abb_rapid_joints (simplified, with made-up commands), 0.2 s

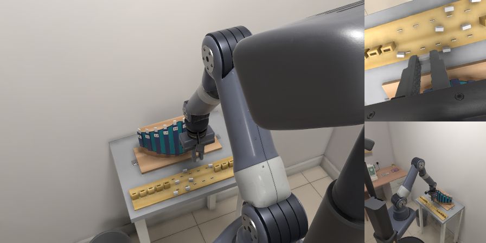R joints 23 45 99 0 36 1, 434 -161 117, 0 0 -100, 40 91 0, 16. Torso joints 583. Base. Camera -66 370 976, 53 -50 -68, -71 -70 -4
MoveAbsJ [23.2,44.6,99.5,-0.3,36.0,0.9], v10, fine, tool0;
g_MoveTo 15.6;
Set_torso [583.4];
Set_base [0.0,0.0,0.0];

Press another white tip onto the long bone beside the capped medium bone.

MoveAbsJ [24.3,42.2,93.2,-0.3,44.6,-4.3], v300, fine, tool0;
g_MoveTo 0.0;
